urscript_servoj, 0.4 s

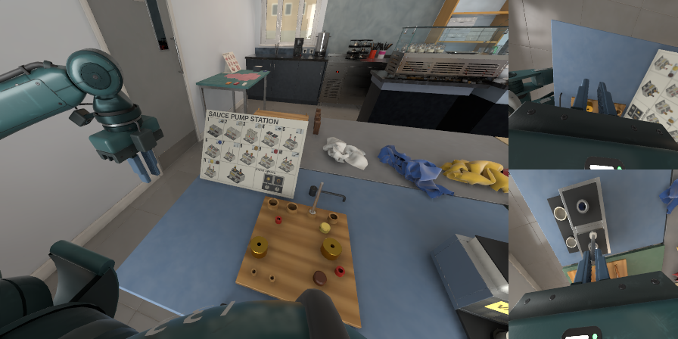R joints 134 66 -116 62 -81 110 -94, 436 -553 349, 1 0 -100, 100 -4 1, 9. L joints 120 83 -98 123 106 -106 -49, 327 352 261, 0 0 -100, 100 -4 0, 17. Torso joints 359. Base. Camera 111 26 518, 74 24 -63, 30 -95 0
servoj([2.3419, 1.1472, -2.0315, 1.0859, -1.4182, 1.9280, -1.6396]) # right
rq_move(235) # right
servoj([2.0872, 1.4406, -1.7028, 2.1545, 1.8446, -1.8467, -0.8610]) # left
rq_move(215) # left
set_torso([0.359])
set_base([0.000, 0.000, 0.0000])

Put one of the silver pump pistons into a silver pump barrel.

servoj([2.3079, 1.1455, -2.0360, 0.8717, -1.4923, 1.9139, -1.8646]) # right
rq_move(255) # right
